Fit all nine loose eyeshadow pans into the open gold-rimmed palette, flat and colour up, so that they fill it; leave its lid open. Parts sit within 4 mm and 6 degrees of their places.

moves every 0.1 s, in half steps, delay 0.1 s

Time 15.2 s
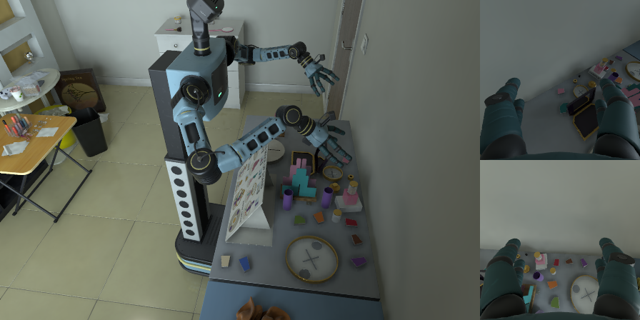C541 R581676463582557494492500400111t519434631i519566631m481566631r481434631e470668437 L600692596562558446434500425112t519566631i519434631m481434631r481566631e507684668

hold
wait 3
L496498501
L494498500
hold
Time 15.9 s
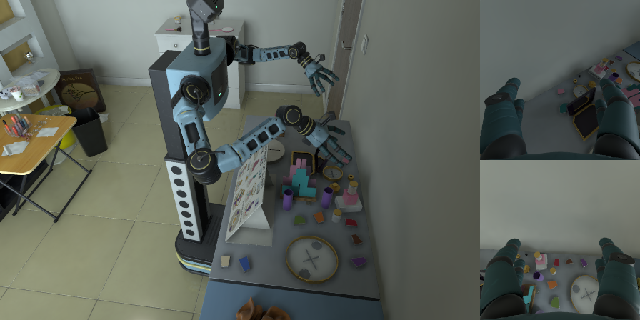C541 R581676463582557494492500400111t519434631i519566631m481566631r481434631e470668437 L600692596562558446434500425112t519566631i519434631m481434631r481566631e507684668

hold
hold
R497502500 L497502500
R497510500e503514500 L497510500e500512500
R497524500e503528500 L496524501e501526501
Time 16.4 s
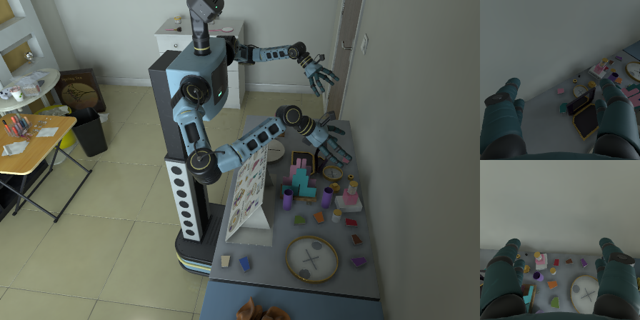C541 R581676463582557494492500400111t519434631i519566631m481566631r481434631e470669437 L600692595562558446434500425112t519566631i519434631m481434631r481566631e507684668

R497538500e504544501 L499538501e503542500
R497552500e501550501 L499552501e500550500
R499560501e499554501 L499560501e497554497
R497558500e500550500 L497558500e497552497
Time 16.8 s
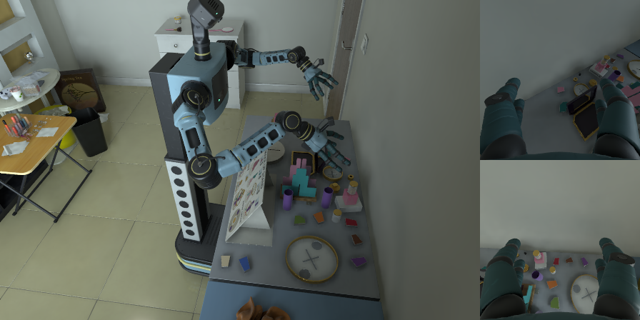C541 R581684463582557494492500400111t519434631i519566631m481566631r481434631e470677437 L600700596562558446434500425112t519566631i519434631m481434631r481566631e506693668

R497550500e501548501 L497550500e499550499
R497544500e503546500 L497544500e503546500
R497544500e504548501 L497542500e503548500
R497548500e503550500 L497546500e503548500
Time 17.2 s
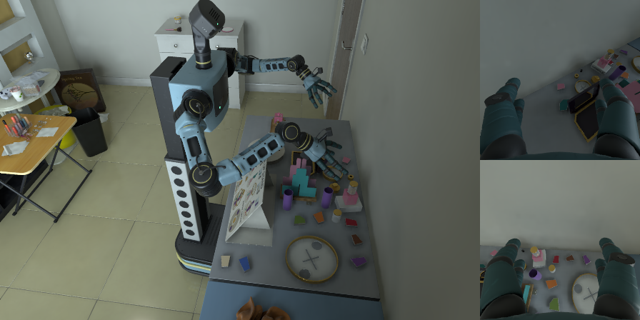C541 R581695463582557494492500400111t519434631i519566631m481566631r481434631e469686437 L600711596562558446434500425112t519566631i519434631m481434631r481566631e506701668

R497550500e501552501 L497550500e501550499
R497546500e503550500 L497546500e501550499
R497546500e503550500 L497546500e501550499
R497546500e503550500 L497546500e501550499
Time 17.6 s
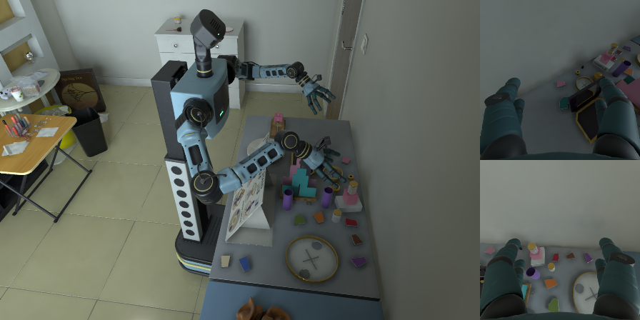C541 R581704463582557494492500400111t519434631i519566631m481566631r481434631e469695437 L599720595562558446434500425112t519566631i519434631m481434631r481566631e506710668

R497542500e504548501 L499542501e503548500
R499528501e507540501 L499528501e506540500
Le506522500
L497502500
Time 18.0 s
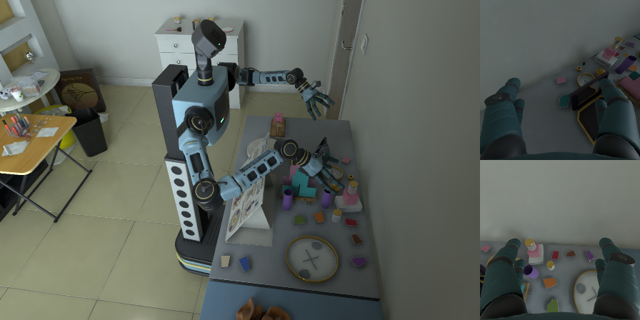C541 R581709463582557493492500400111t519434631i519566631m481566631r481434631e470702437 L600726596562558446434500425112t519566631i519434631m481434631r481566631e507718668

R497498500
hold
hold
hold
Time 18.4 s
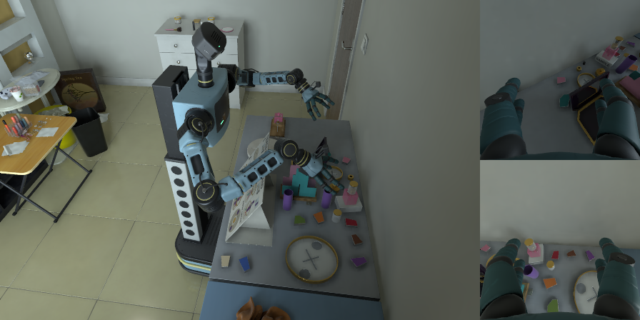C541 R581709463582557494492500400111t519434631i519566631m481566631r481434631e470702437 L599726595562558446434500425112t519566631i519434631m481434631r481566631e507718668

L508512492t500492500i500508500m500508500r500492500
L520524480t500488500i500512500m500512500r500488500
L534538466t500489500i500512500m500512500r500488500
L544548456t500489500i500511500m500511500r500489500
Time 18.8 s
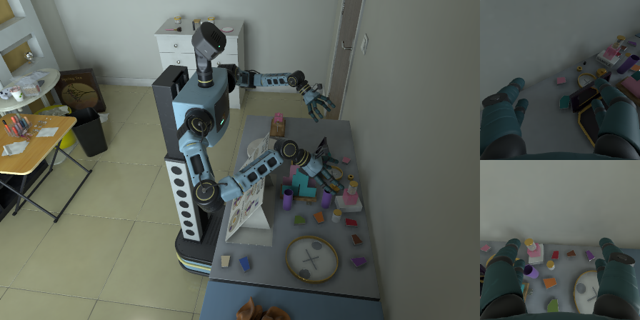C541 R581709463582557493492500400111t519434631i519566631m481566631r481434631e470702437 L603730593561558446434500425095t519555631i519444631m481444631r481556631e510720665

L554558446503498503500t500489500i500511500m500511500r500489500
L561564439507498507500t500489500i500511500m500511500r500489500
L566564433513498513500t500489500i500511500m500511500r500489500
L569562428514500517500t500499500i500505500m500505500r500495500
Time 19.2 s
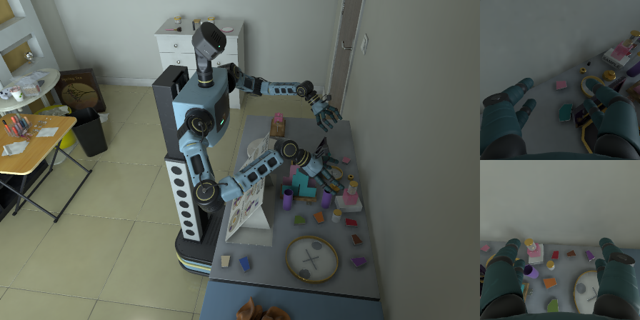C541 R581709463582557493492500400111t519434631i519566631m481566631r481434631e470702437 L616743581558564450435500424067t519541631i519458631m481458631r481542631e520725653

L571560426517500520500t500491499i500514499m500514499r500486499
L569560428518498521500t500496500i500504500m500504500r500496500
L562568435520498520500t500499500e568480381
L552576445518498518500t500499500i500499500m500499500r500501500e554478387
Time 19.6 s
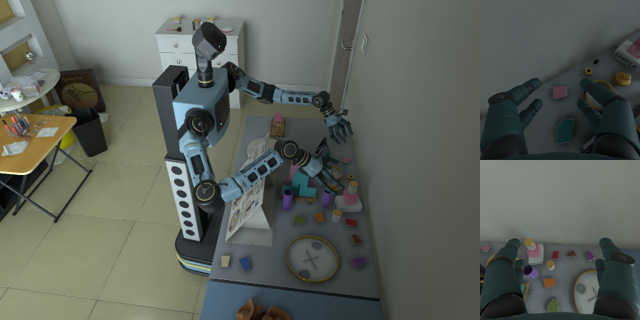C541 R581710463582557493492500400111t519434631i519566631m481566631r481434631e470702437 L627753569550575456435499424057t519537631i519464631m481464631r481536631e534723633

L532582465514498514500t500499500e534484412
L516580482508498508500t500499500e515492439
L506570494
L501556499
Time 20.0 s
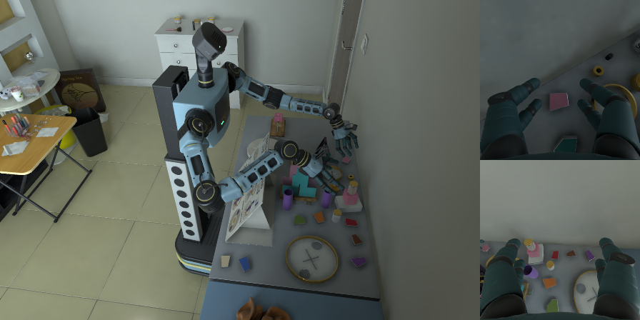C541 R581709463582557494492500400111t519434631i519566631m481566631r481434631e470702437 L632768564545581462435500424057t519536631i519463631m481463631r481537631e538722620

L499534501
L499514501500500500500
hold
hold
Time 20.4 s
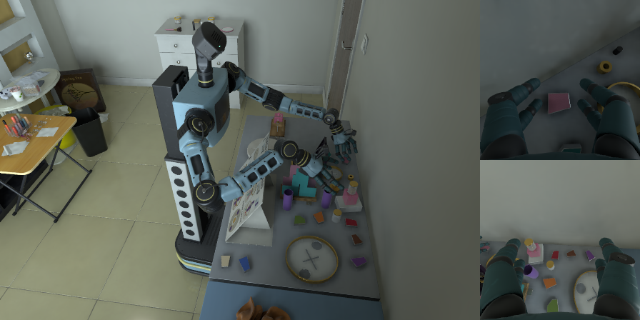C541 R581710463582557494492500400111t519434631i519566631m481566631r481434631e470702437 L632772564545581462435500424057t519537631i519463631m481463631r481537631e538722619

hold
hold
hold
L499498504
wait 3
L500518500t500495500i500505500m500505500r500495500
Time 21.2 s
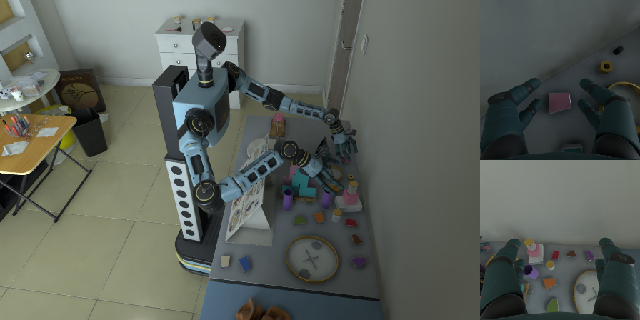C541 R581710463582557494492500400111t519434631i519566631m481566631r481434631e470702437 L632772565545581462435500424057t519537631i519463631m481463631r481537631e538722619

L501536499501500499500
L501540499t500495500i500505500m500505500r500495500
L500530500t500495500i500505500m500505500r500495500
Lt500495500i500505500m500505500r500495500
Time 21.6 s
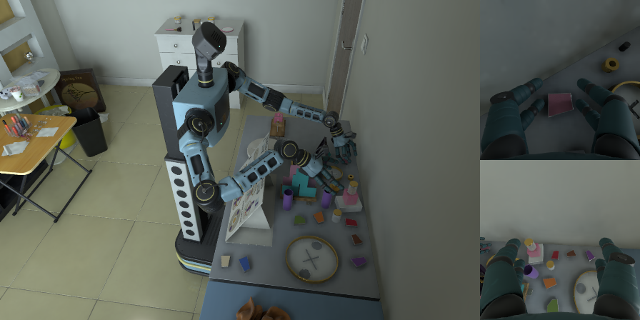C541 R581710463582557494492500400111t519434631i519566631m481566631r481434631e470702437 L633778564545581462435500424048t519531631i519468631m481468631r481532631e539722616

L496506501t500496499i500507499m500507499r500493499
L496500501t500487497i500520495m500520495r500479495
Lt500480494i500530489m500530489r500469489
Lt500502501i500497501m500500501r500499500
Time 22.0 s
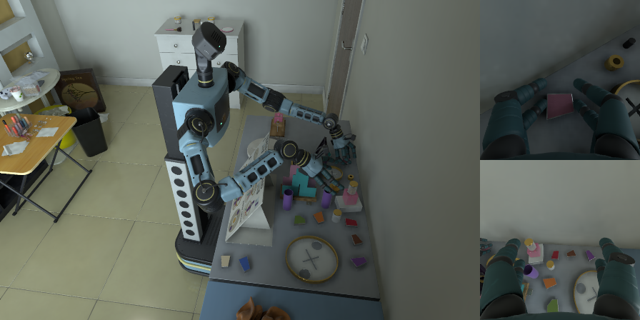C541 R581709463582557494492500400111t519434631i519566631m481566631r481434631e470702437 L633779564545581462435500424025t519521630i519481629m481473631r481528631e538722616

Lm500499500
Li500482505
hold
Lr500498500
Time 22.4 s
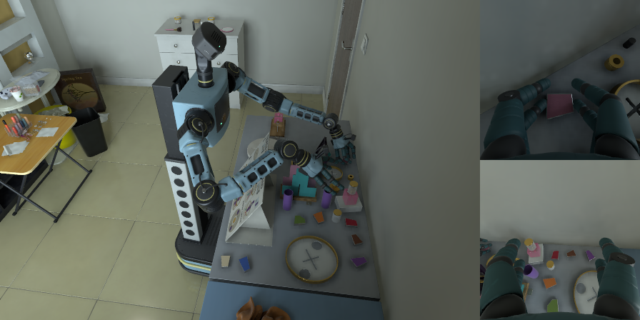C541 R581710463582557494492500400111t519434631i519566631m481566631r481434631e470702437 L633779564545581462435501424035t519526631i519475631m481471631r481528631e538722616

L499496501t500501500m500502500
L499484504500494500500
L500468506500488500500m500503500r500497500
L499450510499482499500
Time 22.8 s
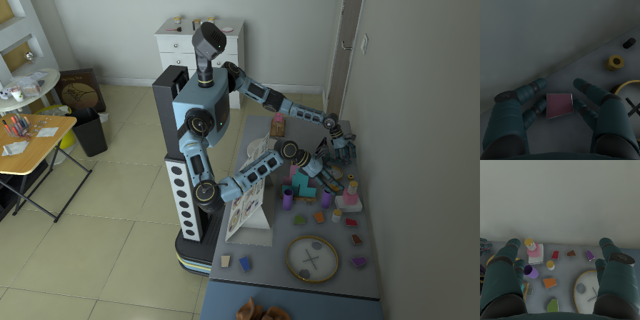C541 R581710463582557494492500400111t519434631i519566631m481566631r481434631e470702437 L633778564546581463437500422038t519527631i519473631m481471631r481528631e538722617

L500434511499476499500
L500422514500468500500m500504499
L501414516500462500500r500497499
L501410516500458500500
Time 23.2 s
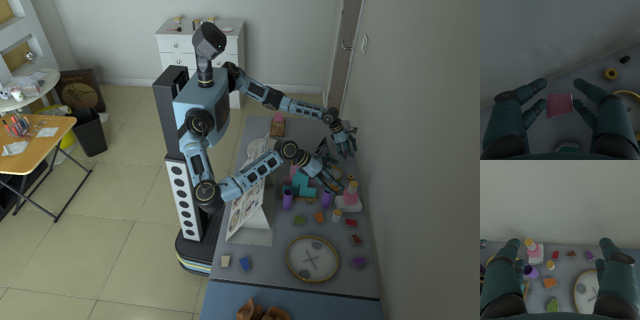C541 R581709463582557494492500400111t519434631i519566631m481566631r481434631e470702437 L633766567551581471450500413038t519527631i519473631m481472631r481528631e538721621

L500410514500456500500m500504499r500496499e518470510
L493412513500454500500e524460513
L484418513500454500500e524454516
L472426509500454500500m500504499e521456513
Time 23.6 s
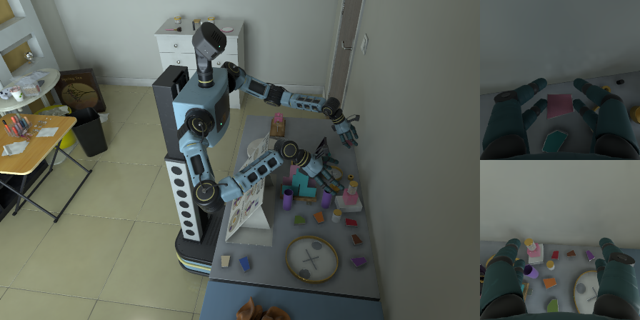C541 R581710463582557494492500400111t519434631i519566631m481566631r481434631e470702437 L633750569558581486476500403038t519527631i519473631m481472631r481528631e542716624

L459436504500454500500m500505499r500495499e520458511
L443452500500456500500e517464508
L432468494500456500500e514468503
L426486492500454503500e513470496
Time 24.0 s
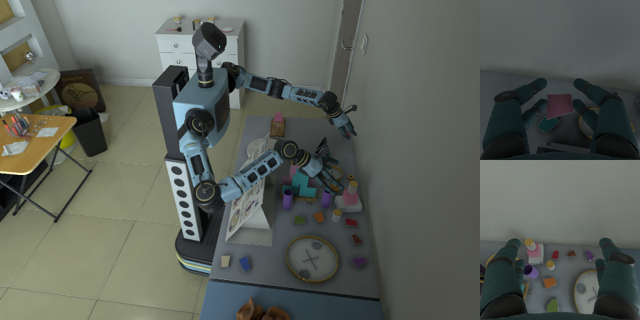C541 R581710463582557494492500400111t519434631i519566631m481566631r481434631e470702437 L626739570560580503505500400038t519527631i519473631m481472631r481528631e545709627

L425496490500454503500e513472490
L425504493500454503500r500494499e513474487
L424506497500456503500e511476486
L424506503500454503500e510474487
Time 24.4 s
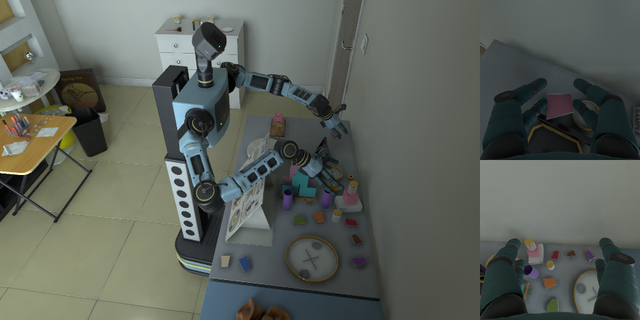C541 R581710463582557494492500400111t519434631i519566631m481566631r481434631e470702437 L611739569556580521536500407038t519527631i519473631m481472631r481528631e547704626

L422504510500454503500m500506500e510472490
L424504517501454501500e510472493
L424506523501454501500r500494499e508472497
L425506530500454503500m500506499e506476503
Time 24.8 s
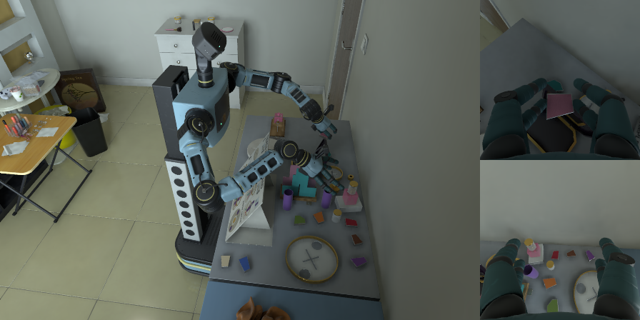C541 R581710463582557494492500400111t519434631i519566631m481566631r481434631e470702437 L598739571549580534558499419038t519527631i519473631m481472632r481528631e548700625

L425508533500454503500e504478504
L427518537500454503500r500493499e504476507
L428528538500454503500e504474507
L434546533500454503500e504480499
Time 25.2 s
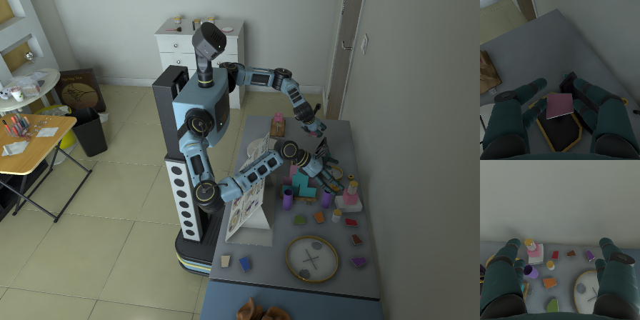C541 R581710463582557494492500400111t519434631i519566631m481566631r481434631e470702437 L585742577538580546579499438038t519527631i519473631m481472632r481528631e549695627

L441560528500454503500m500507498e503490494
L453578521500454503500e503500483
L462588516500456503500e503506477
L470592510499460501500m500507498e503508472
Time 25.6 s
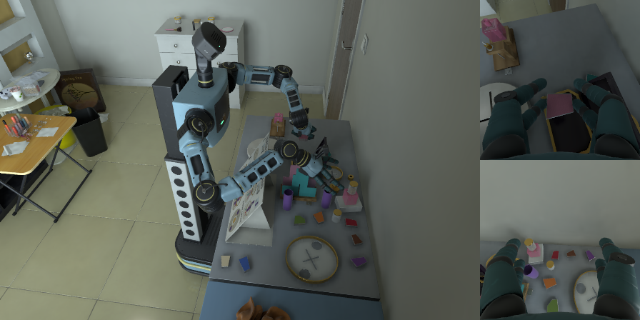C541 R581710463582557494492500400111t519434631i519566631m481566631r481434631e470702437 L574755582521580556594499466038t519527631i519473631m481472631r481528631e549694625

L476588507499466501500e503510466
L483576506499478501500e500514475
L487560504
L492536503r500492498
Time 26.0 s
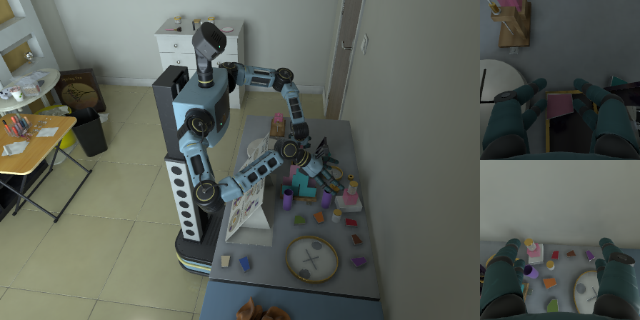C541 R581710463582557494492500400111t519434631i519566631m481566631r481434631e470702437 L571769583511580559598500481038t519527631i519473631m481472631r481528631e549697621

hold
hold
L499500501m500508498
hold
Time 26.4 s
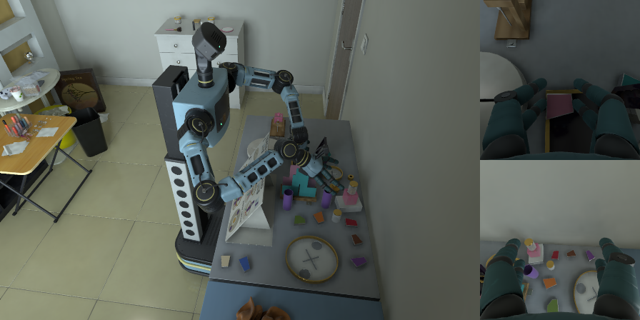C541 R581710463582557494492500400111t519434631i519566631m481566631r481434631e470702437 L570772583511581558598500481038t519527631i519473631m481472631r481527631e549698620

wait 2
L500504503500498500500
L503510503500496497500
L501518501
L500522503
L499516501
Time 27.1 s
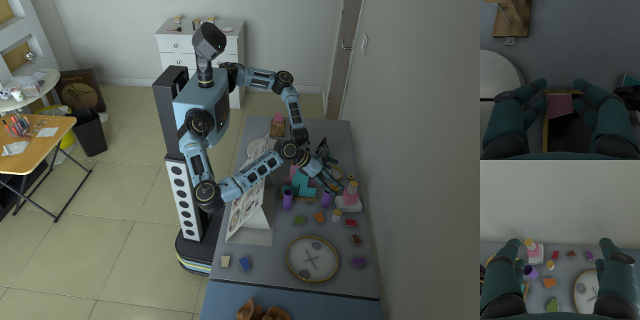C541 R581710463582557494492500400111t519434631i519566631m481566631r481434631e470702437 L571775583511580558599499483038t519527631i519473631m481472631r481527631e549699619

Lm500509498
hold
Lm500509499
hold
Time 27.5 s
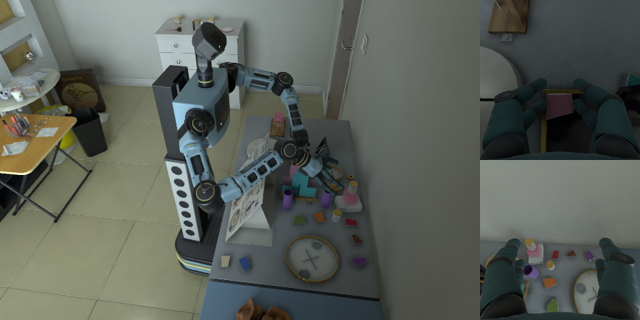C541 R581710463582557494492500400111t519434631i519566631m481566631r481434631e470702437 L571776583511580558599499483038t519527631i519473631m481472631r481527631e549700619

Lt500506500i500494500m500503499r500498499
Lt500518500i500482500m500488500r500512500
Lt500529500i500471500m500472500r500528500
Lt500527500i500469500m500463499r500537499
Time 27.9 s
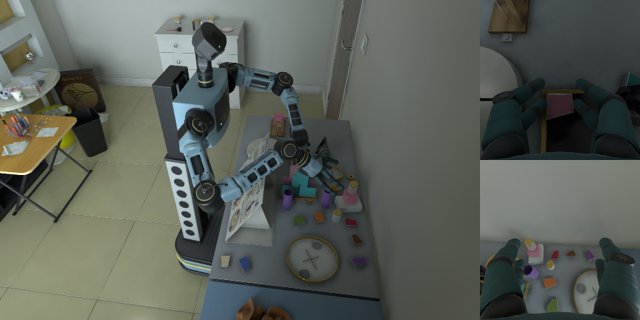C541 R581710463582557494492500400111t519434631i519566631m481566631r481434631e470702437 L571776583511581558599499483069t519544632i519459632m481463632r481537632e549700619

Lt500519499m500473499r500527499
Lm500486499r500513499
hold
hold
